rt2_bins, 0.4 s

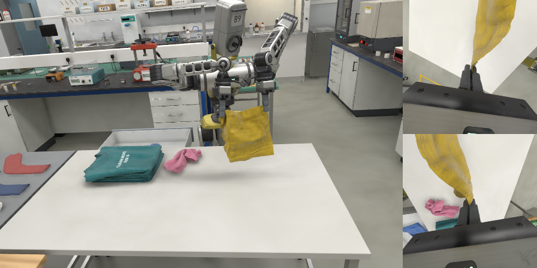R 437 -96 1112, 21 -14 -97, 98 0 21, 2. L 438 98 1112, 21 0 -98, -98 0 -21, 2. Base. Camera 1591 -285 1571, -90 7 -42, 12 99 -8

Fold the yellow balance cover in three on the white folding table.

0 128 128 128 128 128 128 242 128 128 128 128 128 128 255 127 128 127
